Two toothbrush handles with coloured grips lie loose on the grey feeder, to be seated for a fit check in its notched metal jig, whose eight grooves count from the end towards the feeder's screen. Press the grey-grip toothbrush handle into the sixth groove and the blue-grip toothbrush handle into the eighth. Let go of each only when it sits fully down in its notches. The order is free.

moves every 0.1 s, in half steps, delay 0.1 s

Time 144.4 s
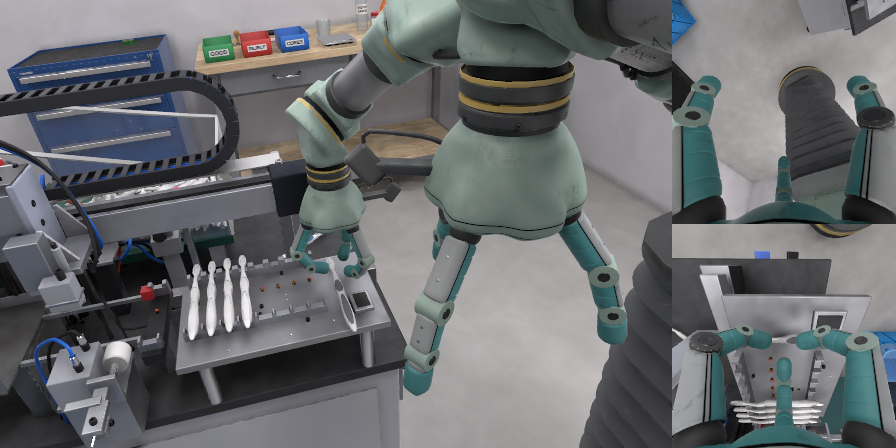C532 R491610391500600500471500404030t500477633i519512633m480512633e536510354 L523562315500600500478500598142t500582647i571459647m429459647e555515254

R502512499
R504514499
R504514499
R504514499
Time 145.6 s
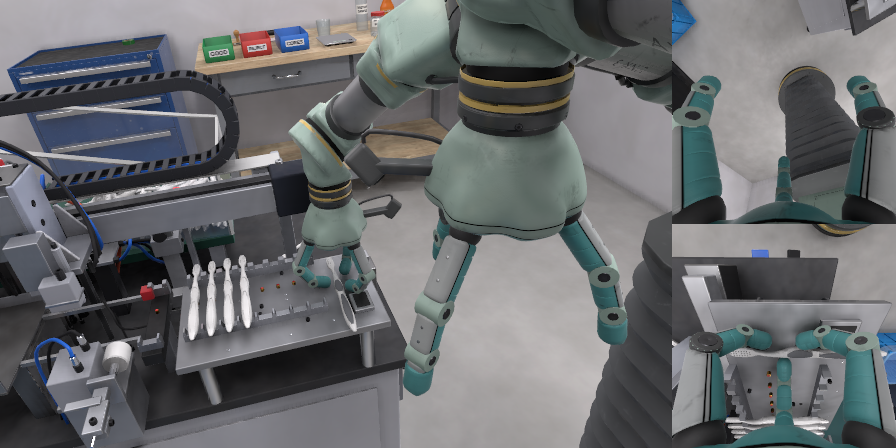C532 R491616391500600500471500404030t500477633i519511633m480512633e534514354 L523562315500600500478500598142t500582647i571459647m429459647e555515254

hold
Ri501500500
R502498499i499499500m501499500
Rt500505500i496497500m504497500
Rm504497500
Rt500505500i496498500m505497500
Rt500504500i495498500m505497500
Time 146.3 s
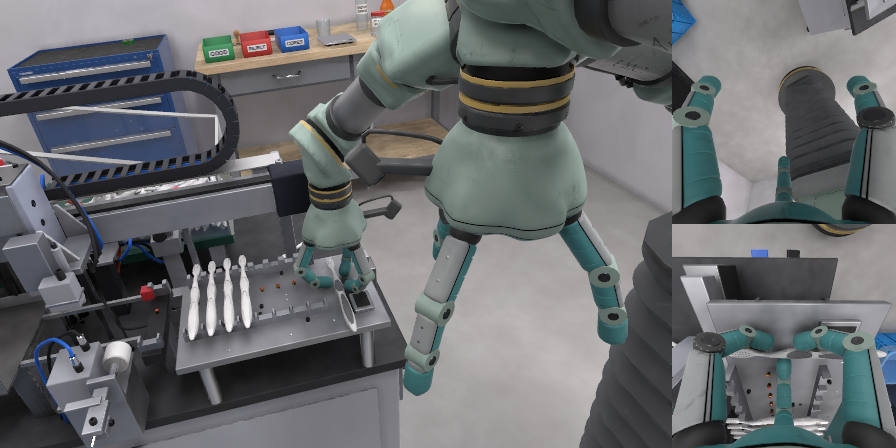C532 R491616391500600500471500404022t500481633i516509633m484509633e534514354 L523562315500600500478500598142t500582647i571459647m429459647e555515254

Rt500504500i495498500m505497500
Rt500504500i500500499m501500500
Rt500504499i501501499
Rt500505500
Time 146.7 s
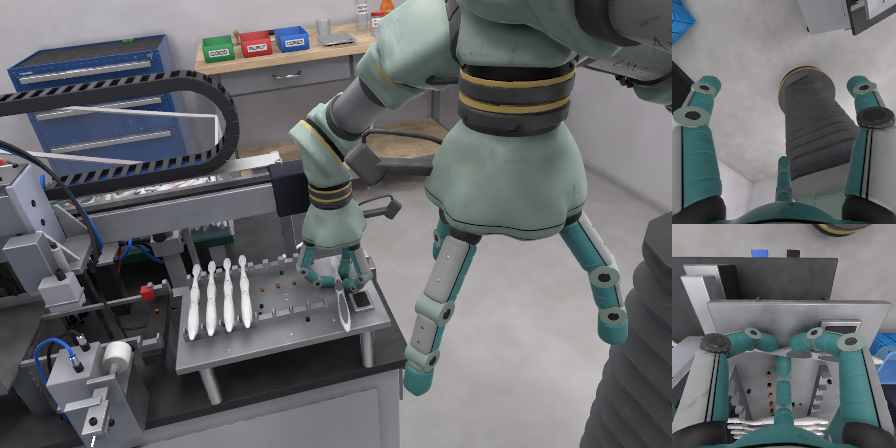C532 R491616391500600500471500404015t500485633i514508633m486508634e534514354 L523562315500600500478500598142t500582647i571459647m429459647e555515254

Rt500505500m500500499
Rt500500499m501499499
Rt500501498i496498498m505497497
Rt500502497i493497496m509495495
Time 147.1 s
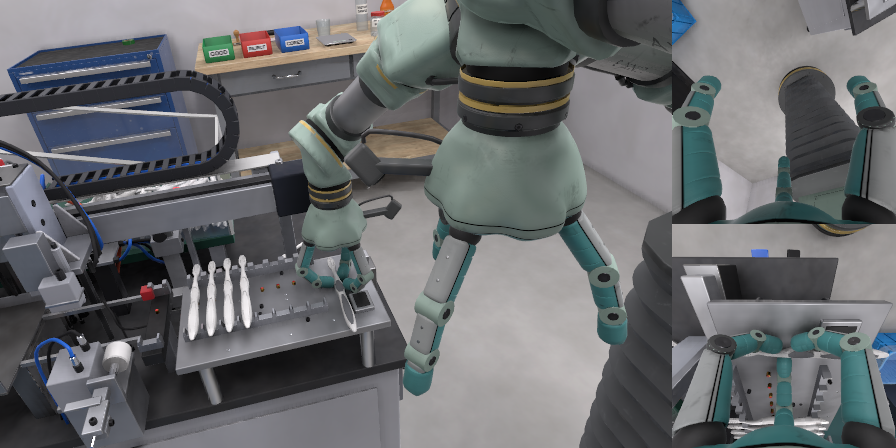C532 R491616391500600500471500404014t500488633i515508632m485509633e534514354 L523562315500600500478500598142t500582647i571459647m429459647e555515254

Rt500505496i492496495m510494493
Rt500504497i493497496m509495494
Ri495499498
Rt500503499i496502500
